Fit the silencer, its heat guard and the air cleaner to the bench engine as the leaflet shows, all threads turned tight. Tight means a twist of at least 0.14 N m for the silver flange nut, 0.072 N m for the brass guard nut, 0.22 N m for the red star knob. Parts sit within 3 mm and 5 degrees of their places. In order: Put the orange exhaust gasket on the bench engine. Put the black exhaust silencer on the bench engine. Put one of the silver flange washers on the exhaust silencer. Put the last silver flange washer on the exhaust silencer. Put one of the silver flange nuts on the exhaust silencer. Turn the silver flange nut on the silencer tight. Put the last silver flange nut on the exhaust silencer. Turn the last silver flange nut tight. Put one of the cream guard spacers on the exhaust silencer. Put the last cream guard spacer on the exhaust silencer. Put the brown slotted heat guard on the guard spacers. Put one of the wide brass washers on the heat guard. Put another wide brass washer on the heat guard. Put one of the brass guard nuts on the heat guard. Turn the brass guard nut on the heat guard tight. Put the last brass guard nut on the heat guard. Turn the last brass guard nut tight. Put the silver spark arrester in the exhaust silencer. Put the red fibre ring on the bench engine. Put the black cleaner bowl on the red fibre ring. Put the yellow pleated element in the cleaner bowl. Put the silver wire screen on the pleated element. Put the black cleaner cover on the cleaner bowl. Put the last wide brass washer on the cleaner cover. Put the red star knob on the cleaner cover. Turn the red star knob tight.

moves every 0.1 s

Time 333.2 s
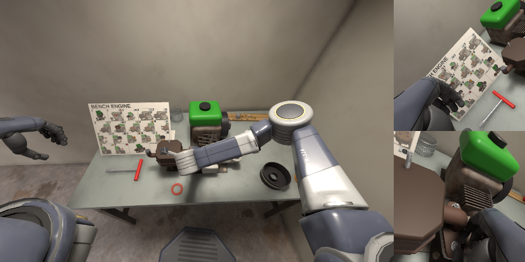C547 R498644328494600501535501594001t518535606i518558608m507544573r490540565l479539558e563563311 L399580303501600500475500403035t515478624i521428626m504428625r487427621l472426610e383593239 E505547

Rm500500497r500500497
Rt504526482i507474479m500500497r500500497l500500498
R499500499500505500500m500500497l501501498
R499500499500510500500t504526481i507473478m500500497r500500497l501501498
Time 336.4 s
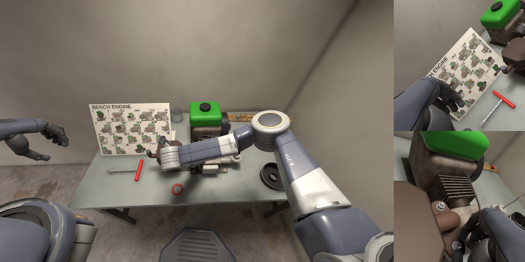C547 R498645328495600504573500568008t517530606i518563608m506544574r490540566l478540559e555569311 L400581303501600500475500403035t515478624i521428626m504428625r487427621l472426610e384594239 E505547

R501500499500493500500i500495500
Ri501495500
R500499499t500497500i500499499
Rt502508495i502490494m500500499r500501498l500500499
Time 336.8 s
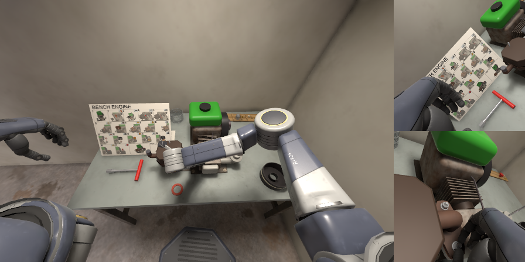C547 R498645328495600504564500576003t517533606i518559608m506543574r490540566l479539559e556568311 L399581303501600500475500403035t515478624i521428626m504428625r487427621l472426610e384594239 E505547

Rt503518488i504481486m500500497r500500497l500500498
Rt504525483i506476480r500500497l501500497
R500500499500501501500m500500497r500500497
R500500499500506501500t504526482i506474479m500500497r500500497l501501497
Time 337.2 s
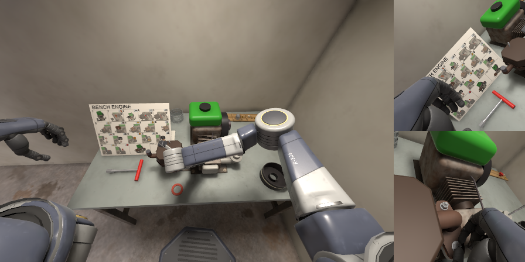C547 R498645328494600504566501575001t518535606i518559608m506543571r490540563l479539556e556569311 L399581303501600500475500403035t515478624i521428626m504428625r487427621l472426610e384594239 E505547

R500500499500511500500m500500497r500500497
R500500499500513499500m500500497r500500497l500500498
R501500499500514500500m500500497r500500497l500500498e489505499
R501501499500514500500
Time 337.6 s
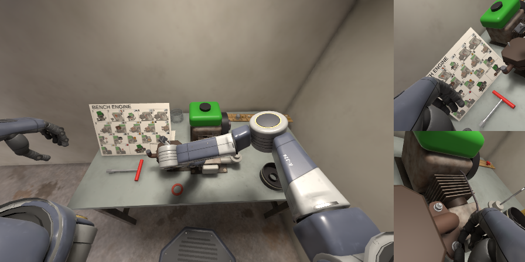C547 R498645328495600505579501561000t516536606i518559609m506544567r490540559l479540553e553571311 L399581303501600500475500403035t515478624i521428626m504428625r487427621l472426610e384594239 E505547

R501501498500514500500m500500497r500501498l500501498
R501501499499514501500
R501501499499513502500t504520487i504478484
R502501499500509501500t502507496i501491496m500500501r500499500l500500501
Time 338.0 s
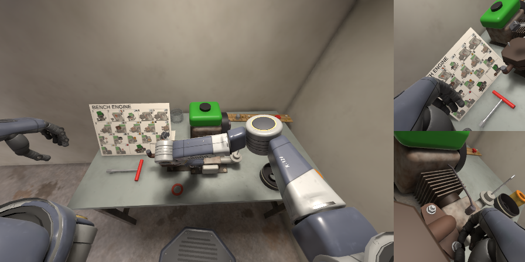C547 R498645328495600505588502547001t515536606i519559609m506544564r491541558l479540552e550574311 L399581303501600500475500403035t515478624i521428626m504428625r487427621l472426610e384594239 E505547

Rt501499500i500501500r500499501l500499501
Rt501498500i500502500
Rt501496501i500504500m500500501
R501500499t500496501i499505500
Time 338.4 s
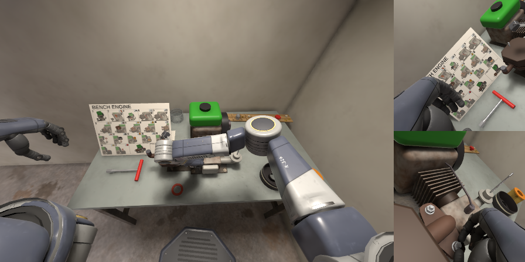C547 R498645328495600505590502544005t516533606i519562609m506544566r491540559l479540553e550574310 L399581303501600500475500403035t515478624i521428626m504428625r487427621l472426610e384594239 E505547

Rt500497500
Rm500500503r500500502l500500502
Rt501500500i500500499m500500505l501499503
Rt501500500m500500506r499501505l500500505
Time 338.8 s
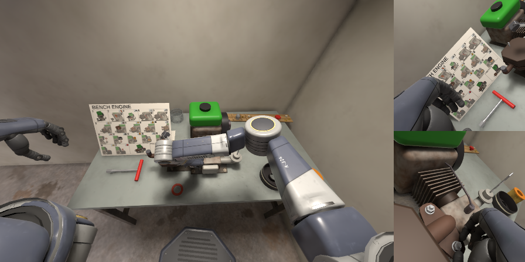C547 R498645327495600505590502544008t516531606i518564608m506543570r491540561l479539555e550574310 L399581303501600500475500403035t515478624i521428626m504428625r487427621l472426610e384594239 E505547

Rm500500505
Rr500501503
Rt501500500r500500502l500500502
R501499499500497500500r500500502e500494501
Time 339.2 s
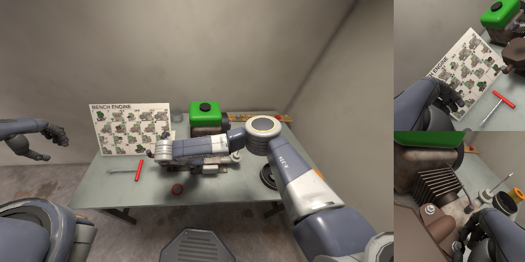C547 R498645327495600505590502544008t517531606i518564608m506543574r490540565l478539559e550574310 L399581303501600500475500403035t515478624i521428626m504428625r487427621l472426610e384594239 E505547

R501499499500484500500m500500501
R501500500501473499500t500504500i500496500r500500501
R502500499501480499500t500505500i500495500
hold
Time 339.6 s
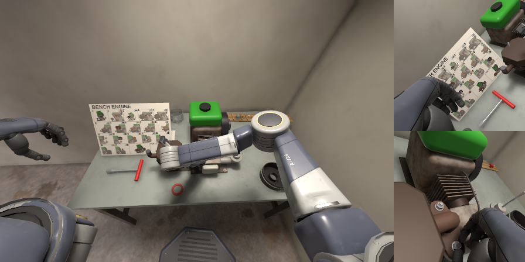C547 R498645328495600504574501567003t518534607i518560608m506543574r490540566l478539559e554570311 L399581303501600500475500403035t515478624i521428626m504428625r487427621l472426610e384594239 E505547

R500499499500499500500t500498500i501495500
Rt500497500i501495500
Rt500498500i500499500
R501500499500501500500t500503498i500497497m500500499r500500499l501500499
